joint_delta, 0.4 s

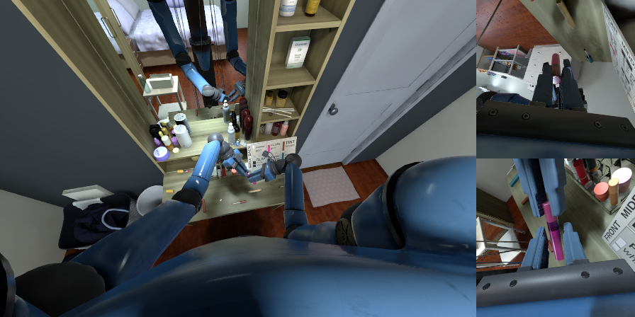R joints 18 -1 97 52 -103 116, 434 -148 142, 8 78 -62, 84 -38 -38, 26. L joints -23 32 55 47 -105 -97, 457 -117 164, -54 -54 -65, 77 -63 -12, 15. Torso joints 731. Base. Camera 98 -13 893, 52 -10 -85, -19 -98 0

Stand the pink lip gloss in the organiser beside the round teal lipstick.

R504502500502492500501 L501502499494498492485 B500500500
